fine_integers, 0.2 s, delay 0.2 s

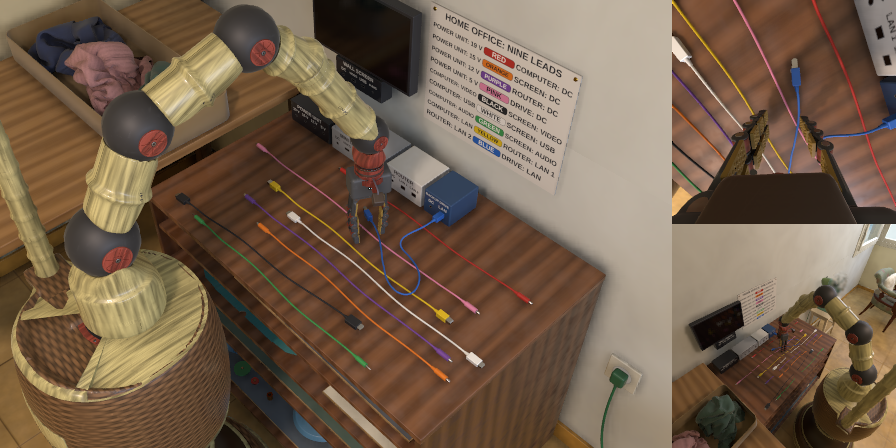R 609 -70 738, 0 0 -100, 88 -47 -1, 51. Base. Camera -301 -990 2063, 46 53 -71, 73 -68 -2
60893,-7017,73791,-26873,-16183,40,5113,0,0,0

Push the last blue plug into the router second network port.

59749,-13422,73717,-27990,-14094,32,1572,2,-4,2
